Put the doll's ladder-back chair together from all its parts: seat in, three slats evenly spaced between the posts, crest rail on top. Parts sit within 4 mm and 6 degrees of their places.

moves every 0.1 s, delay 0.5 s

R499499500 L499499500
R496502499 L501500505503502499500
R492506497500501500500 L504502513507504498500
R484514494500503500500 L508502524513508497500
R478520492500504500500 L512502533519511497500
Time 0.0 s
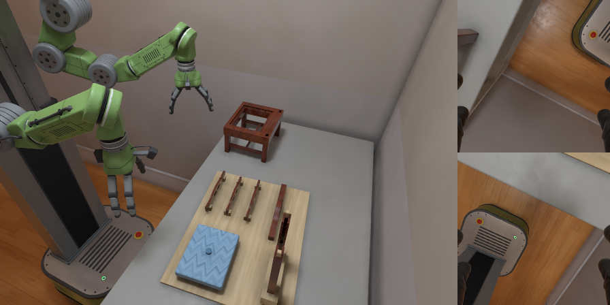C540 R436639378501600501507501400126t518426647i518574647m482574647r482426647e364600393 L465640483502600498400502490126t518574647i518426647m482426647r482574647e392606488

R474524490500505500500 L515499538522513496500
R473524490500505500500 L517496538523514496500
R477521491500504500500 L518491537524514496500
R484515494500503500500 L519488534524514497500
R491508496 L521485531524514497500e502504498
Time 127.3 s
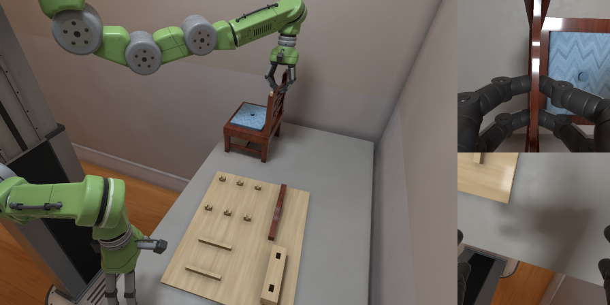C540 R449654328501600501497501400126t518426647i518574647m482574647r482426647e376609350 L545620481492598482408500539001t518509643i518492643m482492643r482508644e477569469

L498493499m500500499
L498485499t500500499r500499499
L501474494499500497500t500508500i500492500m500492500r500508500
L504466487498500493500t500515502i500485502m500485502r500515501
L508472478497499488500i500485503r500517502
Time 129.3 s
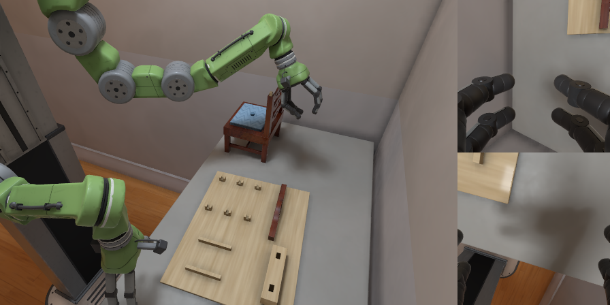C540 R449654328501600501497501400126t518426647i518574647m482574647r482426647e376608350 L559619434546585475420552530035t518526646i518474646m482474647r482526647e461599447

L481542467510498514500
L481542467510497514500
L482541469509497513500
L483539471508498513500
L486530477507498510500
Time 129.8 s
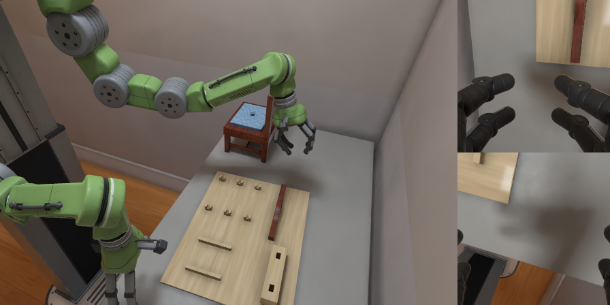C540 R449654328501600501497501400126t518426647i518574647m482574647r482426647e376608350 L552641416529595490411531533035t518526646i518474646m482474647r482526647e460604435

L490520483505499507500
L493511491
hold
hold
L499498500500500500500
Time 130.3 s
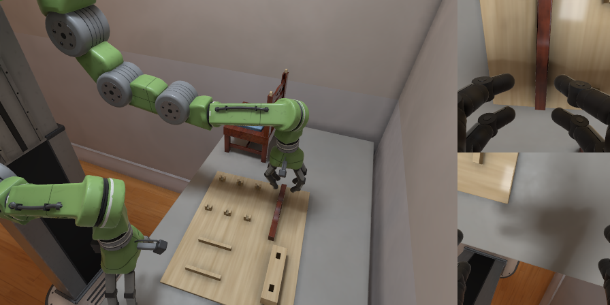C540 R449654328501600501497501400126t518426647i518574647m482574647r482426647e376608350 L543662401506600506405504531035t518526646i518474646m482474647r482526647e465600422

hold
hold
L499507500
L499515501
L498522501
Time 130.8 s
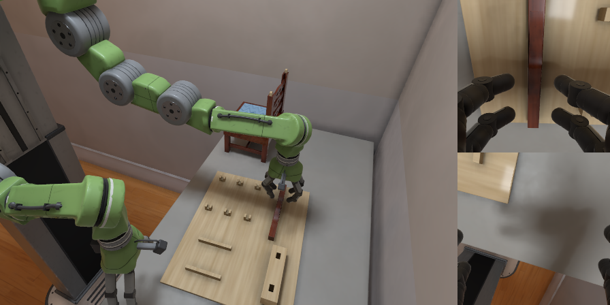C540 R449654328501600501497501400126t518426647i518574647m482574647r482426647e376608350 L541665399503600508405500531035t518526646i518474646m482474647r482526647e467599420

L498524501
L498522501
L499517501t500498501i500502501m500503500r500497500
L499511500t500498500i500504500m500505499r500495499
L499505500t500490497i500515496m500516495r500485495
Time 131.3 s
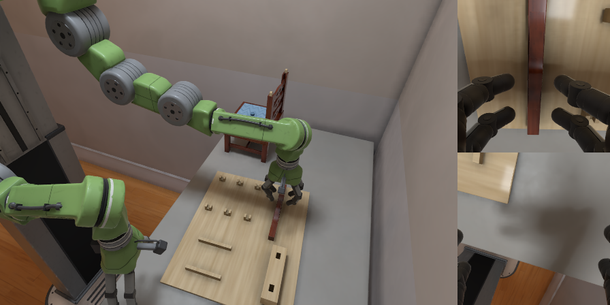C540 R449654328501600501497501400126t518426647i518574647m482574647r482426647e376608350 L541671399502600508405500531035t518526646i518474646m482474647r482526647e467599420

Lt500496500i500504500m500504500r500496500
L499498500t500497501i500503501m500502501r500498501
Lt500499501i500501502m500495502r500505502
Lt500496501i500504501
Lt500495500i500505500
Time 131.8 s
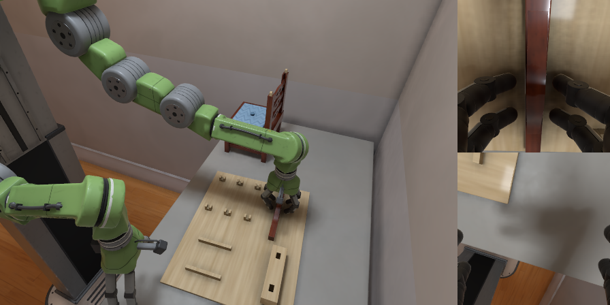C540 R449654328501600501497501400126t518426647i518574647m482574647r482426647e376608350 L541679399502600509405500531027t518522646i518480646m482480645r482520645e468601420

Lt500495500i500505500
L498499501t500496499i500505498m500504499r500496499
Lt500485493i500522489m500522492r500478492
L498495501t500474486i500537477m500536481r500464481
L499486500t500469481i500543470m500537476r500463477
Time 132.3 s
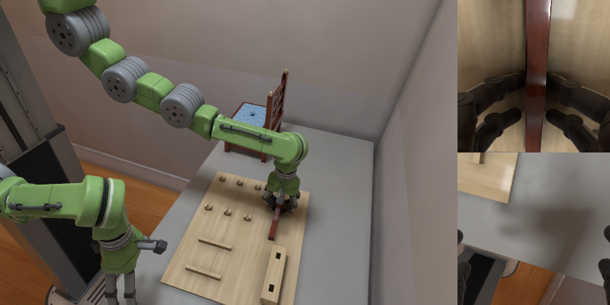C540 R449654328501600501497501400126t518426647i518574647m482574647r482426647e376608350 L541679399503600508405500531016t518517647i518485647m482480646r482521646e468601420

L501475505499500498500m500536477
L505466512498500495500m500535478r500465479
L508461521497500492500t500471483
L512457526496501490500
L514456529495501489500
